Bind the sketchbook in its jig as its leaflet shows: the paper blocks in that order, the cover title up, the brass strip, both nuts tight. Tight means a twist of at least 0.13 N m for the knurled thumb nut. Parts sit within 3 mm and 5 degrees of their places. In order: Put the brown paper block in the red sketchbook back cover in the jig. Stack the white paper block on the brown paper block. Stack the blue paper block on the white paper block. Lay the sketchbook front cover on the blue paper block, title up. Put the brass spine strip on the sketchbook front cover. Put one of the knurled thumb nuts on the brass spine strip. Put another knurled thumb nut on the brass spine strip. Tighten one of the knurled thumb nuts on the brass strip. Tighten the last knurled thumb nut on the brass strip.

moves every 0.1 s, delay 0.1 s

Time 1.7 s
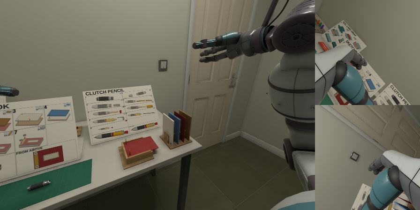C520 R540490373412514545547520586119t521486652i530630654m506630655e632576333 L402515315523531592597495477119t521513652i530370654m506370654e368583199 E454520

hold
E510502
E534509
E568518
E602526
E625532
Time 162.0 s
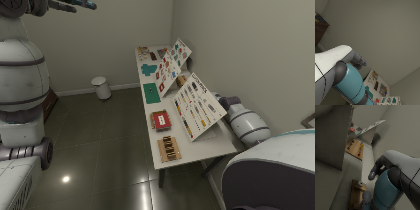C545 R602674426495595530491470595018t524531633i526585635m509555593e627630273 L429513387558530576580495440119t521514652i530370654m506370654e391599288 E478546

R496505510493498499500
R495507514492498499500
R495507515491498499500
R495507514491497498500
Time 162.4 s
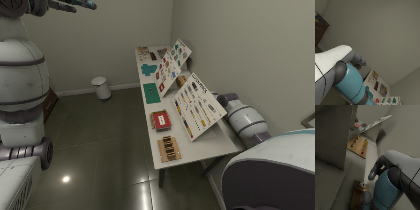C545 R601676430496598521488479597018t524531633i526585635m509555593e627627280 L429513387558530576580495440119t521514652i530370654m506370654e391599288 E478546

R496507511492498498500
R497507507494498499500
R498508504496499500500
R499507502497499500500
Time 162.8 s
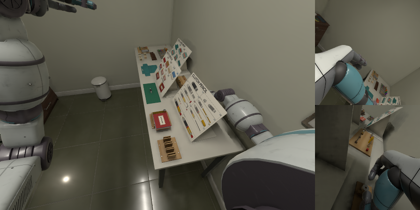C545 R599679433498599511485489598018t524531633i526585635m509555593e626624290 L429513387558531576580495440119t521514652i530370654m506370654e392599288 E478546

R500506501
R500504501498500499500
hold
hold
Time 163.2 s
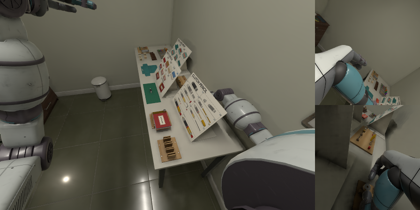C545 R599681434498600508485492598018t524531633i526585635m509555593e625623293 L429513387558530576580495440119t521514652i530370654m506370654e391599288 E478546

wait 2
Rt500501500i500498500
Rt500504500i500495500
hold
Ri501495500
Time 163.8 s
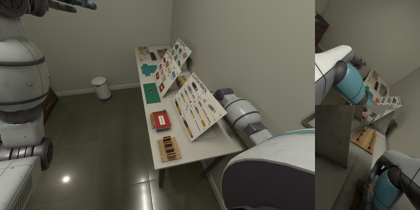C545 R599681434498600507485492599014t524534633i526582635m509555593e625623293 L429513387558530575580495440119t521514652i530370654m506370654e391599288 E478546

Rt500502501i501495500
Ri501495500
Rt500502500i500495500
Rt500502500i500495500
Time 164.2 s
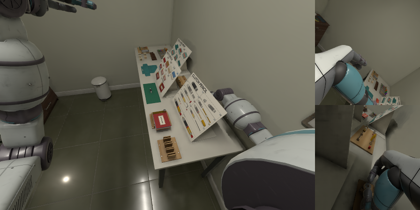C545 R599681434498600508485492599008t524537633i527576635m509555593e625623293 L429513387558530576580495440119t521514652i530370654m506370654e391599288 E478546

Rt500503500i500495500
Rt500503501i500500499
Rt500504500i500501499
Rt500504500
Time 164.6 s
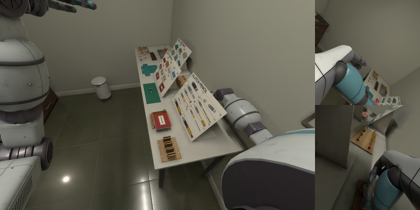C545 R599681434498600507485492599004t524540633i527574635m509555593e625623293 L429513387558530576580495440119t521514652i530370654m506370654e392599288 E478546

Rt500504500
Rt500499500i500499500
Rt501500499i501496499m500500499
Rt501502499i501494498m500499496
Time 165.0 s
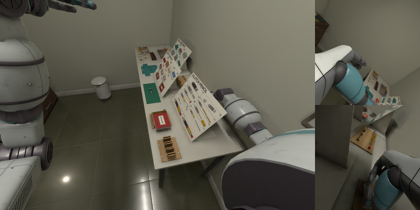C545 R599681434498600507485492599003t524542633i526576635m509555593e625623293 L429513387558530576580495440119t521514652i530370654m506370654e391599288 E478546

Rt501503499
Rt501504499m500500496
Rt500505499m500500496
R500499500m500500496
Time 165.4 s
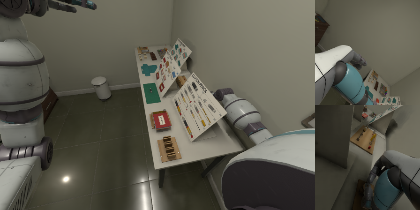C545 R599681434498600507485492599003t524541633i527575636m509554588e625623293 L429513387558530576580495440119t521514652i530370654m506370654e391599288 E478546

R500496500m500500496
R501493500
R501490501t501503498i501496498m500500496
R501491500t500501499i500497499m500501497
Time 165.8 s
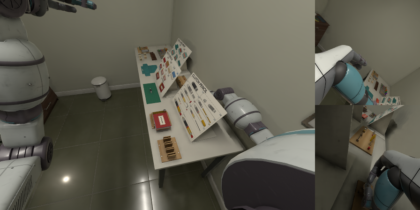C545 R599679434498600508485492598003t524541633i527575636m509554584e625623292 L429513387558530575580495440119t521514652i530370654m506370654e391599288 E478546

R500493500m500501499
Rt500502499m500500502
Rm500500503
hold
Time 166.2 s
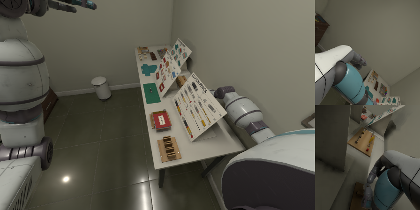C545 R599677434498600508485492599003t524541633i527574636m509555583e626622293 L429513387558530576580495440119t521514652i530370654m506370654e391599288 E478546

hold
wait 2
R500499500
hold
hold
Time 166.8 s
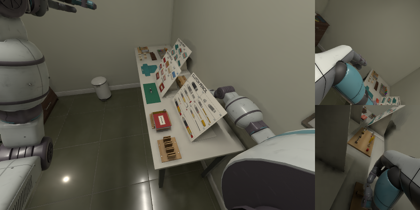C545 R599677434498600508485492598003t524541633i527574636m509555584e626622293 L429513387558530576580495440119t521514652i530370654m506370654e391599288 E478546

hold
R501499497502500501500
R502498494505501501500
R504496488508502502500
R505495484511503502500m500500501
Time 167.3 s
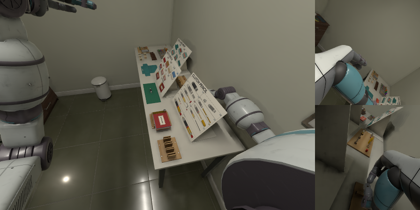C545 R600676433498599510485489598003t524541633i527574636m509555584e627623290 L429513387558530575580495440119t521514652i530370654m506370654e392599288 E478546

R506494480513503502500
R506495476514503502500t501503499m500499500
R507495471515502502500i501497498m500500498
R507497466515501502500t501504498m500500497
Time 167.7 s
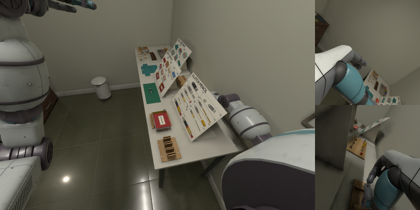C545 R602673425495595529490470595003t524541633i527574636m509554585e629630270 L429513387558530575580495440119t521514652i530370654m506370654e391599288 E478546

R507498462515501502500t500505498i501496498m500500497
R507498460514500502500m500501497
R507499458514500501500m500501497
R507497459514500501500
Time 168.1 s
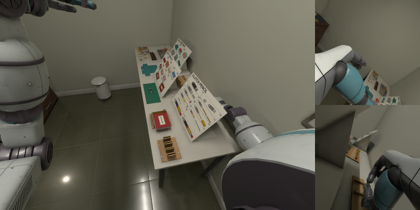C545 R605671411493588548492452587003t524541633i527574635m509555581e628633247 L429513387558530575580495440119t521514652i530370654m506370654e391599288 E478546

R507494460513501501500t501505498
R506486464510501500500
R504478468504502499500
R502469472500502499500
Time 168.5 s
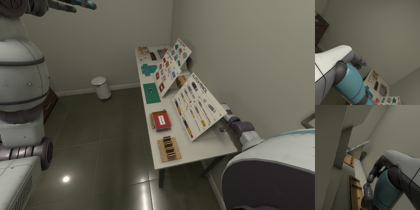C545 R607668397493579560493439579004t524541633i527574635m509556579e626634231 L429513387558530575580495440119t521514652i530370654m506370654e391599288 E478546

R501462475497503498500
R501459478495503498500
R500457486496503497500
R499457496497503496500
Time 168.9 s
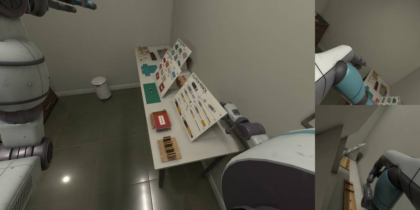C545 R608654387497581558495441581004t524541633i527574635m509556579e624633221 L429513387558530575580495440119t521514652i530370654m506370654e391599288 E478546

R496457508499503495500
R494457517500502495500t501504498m500500499
R494457523501502495500t500503499i500497499m500500501
R493457523502502494500t500502499i500498499m500499502
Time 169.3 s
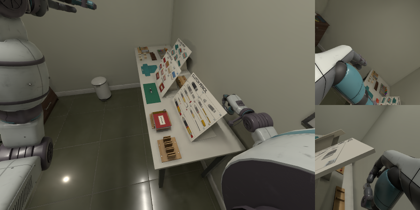C545 R607637388504582557494443582004t524541633i527574635m509556579e623635226 L429513387558530576580495440119t521514652i530370654m506370654e391599288 E478546

R489459520500502495500m500499504
R483461515498501497500m500499504
R476463509495500499500
R469466503492499500500m500500502
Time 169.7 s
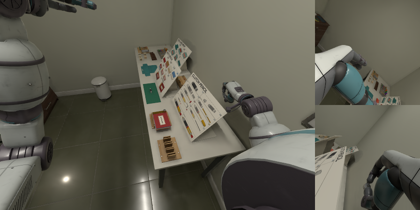C545 R603620396511582557492444582003t524541633i527574636m509555582e624636242 L429513387558530576580495440119t521514652i530370654m506370654e391599288 E478546

R463471500490498501500
R460477499488498503500t500503499i500497499
R458488500486498505500i501497498m500500499
R456497500486498507500t501504498i501496498m500501497
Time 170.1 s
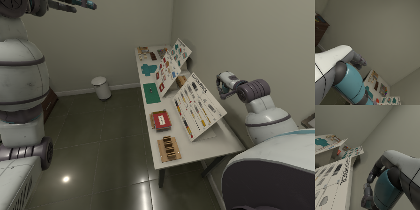C545 R589609396509588546491455589003t524541633i527574636m509555584e628632259 L429513387558530576580495440119t521514652i530370654m506370654e391599288 E478546

R455507501486498507500m500500497
R454512501487498506500t501505498i501495498m500500497
R456517502489498502500m500501497
R456521503490497500500
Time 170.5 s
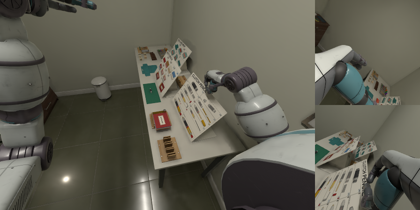C545 R571611395500596529492471595003t525541633i527574635m509555581e626630275 L429513387558531576580495440119t521514652i530370654m506370654e391599288 E478546

R457524504492497498500
R457525504493497496500
R457526504494497496500
R457525504494497496500
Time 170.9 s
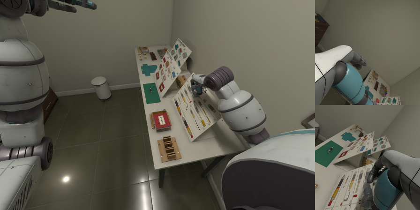C545 R554620396503599517488483598004t525541633i527574635m509556579e620630286 L429513387558531576580495440119t521514652i530370654m506370654e391599288 E478546

R457526504494497496500
R457526504494497496500
R459527503494499497500
R461526502496500499500
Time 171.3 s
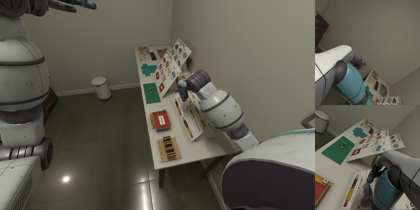C545 R537631397508599509484493598004t525541633i527574635m509556579e610632296 L429513387558531576580495440119t521514652i530370654m506370654e391599288 E478546

R462527500497502501500
R464527498498504502500
R466527498499505503500
R466527498499505504500
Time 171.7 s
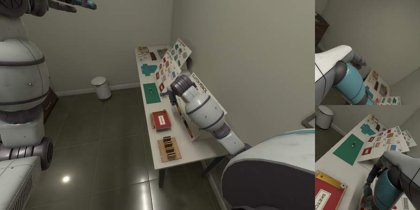C545 R522642397509600503486498599004t525541633i527574635m509556579e597638299 L429513387558531576580495440119t521514652i530370654m506370654e391599288 E478546

R466528498499505504500
R466527498499505504500
R467526498500505504500
R470524498500505504500
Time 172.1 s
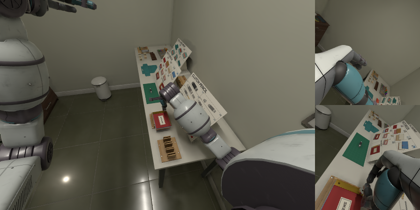C545 R506654396503600500495500600004t525541633i527574635m509556579e582645296 L429513387558531576580495440119t521514652i530370654m506370654e391599288 E478546

R477519498500504503500
R485513499
R493506500500501501500
hold
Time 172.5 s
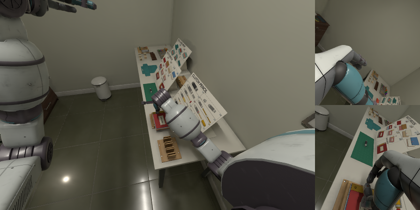C545 R498661395500600500499500600004t525541633i527574635m509556579e577647295 L429513387558530576580495440119t521514652i530370654m506370654e392599288 E478546

R500501500
hold
hold
R497501501
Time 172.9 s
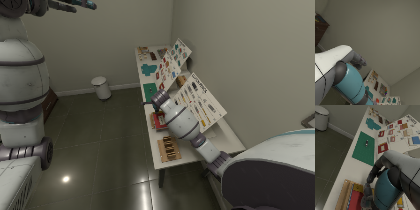C545 R497662395499600500500500600004t525541633i527574635m509556579e576648294 L429513387558530575580495440119t521514652i530370654m506370654e391599288 E478546

R495504501
R492507502
R491509503
R493509503
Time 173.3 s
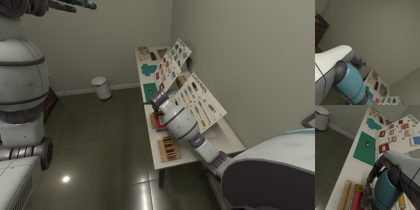C545 R495663395499600499500501600004t525541633i527574635m509556579e574648294 L429513387558530576580495440119t521514652i530370654m506370654e391599288 E478546

R497508501
R500507500
R500506499
R500505500
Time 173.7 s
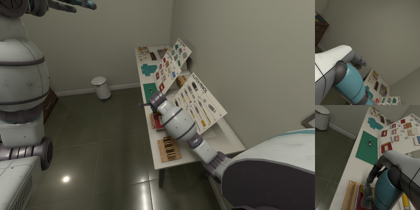C545 R493666396499600499500500600004t525541633i527574635m509556579e573648294 L429513387558530575580495440119t521514652i530370654m506370654e392599288 E478546

R500504500
hold
hold
hold
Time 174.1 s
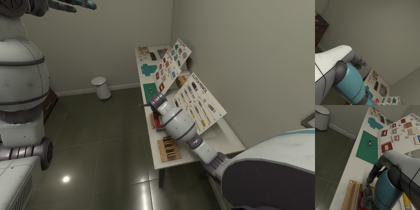C545 R493667396499600500500500600004t524541633i527574635m509556579e573649294 L429513387558530576580495440119t521514652i530370654m506370654e391599289 E478546

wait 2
Rt500503499i500498499
Rt500499500i500499500
Ri500501500
hold
Rt500498500i500502500
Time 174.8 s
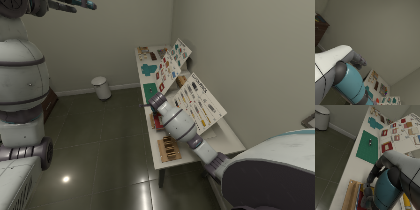C545 R493668396499600500500500600005t524540633i527574635m509556579e573649293 L429513387558530575580495440119t521514652i530370654m506370654e391599288 E478546

Ri500502500
Rt500494500i499506500m500500501
Rt500491501i498510500m500499506
Rt500493501m500500507
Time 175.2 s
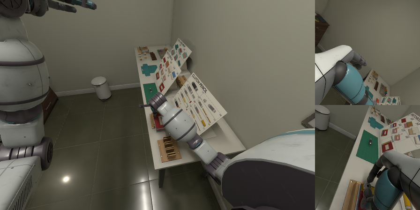C545 R493668396499600500500500600010t524536633i527578635m509556579e573649293 L429513387558530576580495440119t521514652i530370654m506370654e391599288 E478546

Rt500496500i499505500m500500507
Rm500500507
Rt500500499m500499506
Rm500499505
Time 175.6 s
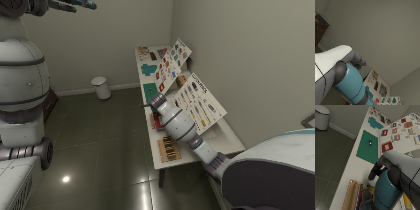C545 R493668396499600500500500600019t524531633i525585635m509555589e573649293 L429513387558530576580495440119t521514652i530370654m506370654e391599288 E478546

hold
R500497500
R500492500
R500484500
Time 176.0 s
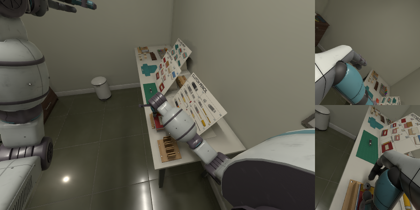C545 R493667396499600500500500600018t524531633i525585635m509555592e573649293 L429513387558530575580495440119t521514652i530370654m506370654e391599288 E478546

R500478500
R500473500e499494511
R500471500e499493513
R500473500
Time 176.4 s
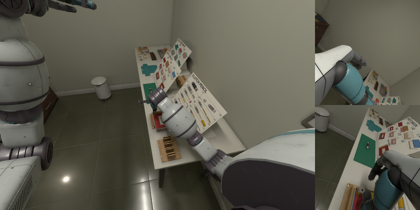C545 R493658396499600500500500600018t524531633i525585635m509555592e573647296 L429513387558530576580495440119t521514652i530370654m506370654e391600288 E478546

R500480499
R500488500
hold
hold
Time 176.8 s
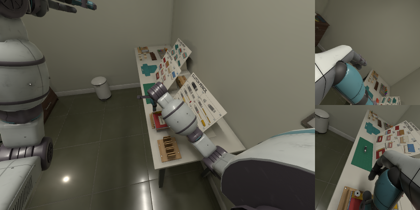C545 R493651396499600500500500600018t524531633i525585635m509555592e572646300 L429513387558530576580495440119t521514652i530370654m506370654e391600288 E478546

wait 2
Ri500500501
Rt500497505i500505507m499500506
Rt500486516i501518517m498506528
Rt502469520i505534518m498535553
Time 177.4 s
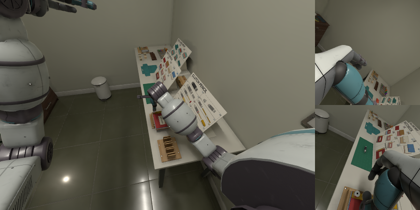C545 R493651396499600500500500600021t524530636i525588640m508554596e571646300 L429513387558530576580495440119t521514652i530370654m506370654e391599288 E478546

Rt499462514i507536511m501565554
Rt499469504i505522503m502562534
Rt496484498i505511498m501539511
Rt498494498m501521500
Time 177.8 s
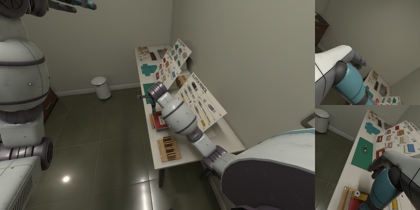C545 R493651396499600500500500600111t524490653i531627655m509616655e571646300 L429513387558530576580495440119t521514652i530370654m506370654e391599288 E478546

Ri502503499
hold
hold
B500501499
B501504496
